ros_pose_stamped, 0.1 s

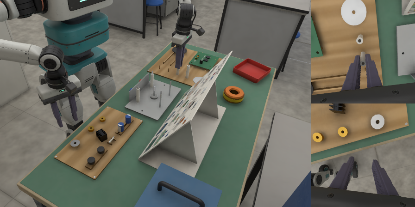R 365 -341 35, 0 0 -100, -25 -97 0, 45. L 478 225 57, 0 0 -100, 17 -98 0, 13. Base. Camera 988 -679 686, -43 62 -65, 79 61 5
right_pose: {position: {x: 0.3655, y: -0.3413, z: 0.0352}, orientation: {x: 0.992, y: -0.127, z: -0.001, w: 0.001}}
right_gripper: {position: 0.0452}
left_pose: {position: {x: 0.4784, y: 0.2247, z: 0.0574}, orientation: {x: -0.996, y: -0.087, z: 0.000, w: 0.001}}
left_gripper: {position: 0.0126}
base: {forward: 0.0000, left: 0.0000, turn_left: 0.000}

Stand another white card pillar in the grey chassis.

right_pose: {position: {x: 0.3657, y: -0.3412, z: 0.0349}, orientation: {x: 0.992, y: -0.127, z: 0.000, w: 0.001}}
left_pose: {position: {x: 0.4807, y: 0.2189, z: 0.0927}, orientation: {x: -0.996, y: -0.087, z: -0.001, w: 0.001}}
left_gripper: {position: 0.0000}
base: {forward: 0.0001, left: 0.0000, turn_left: 0.000}
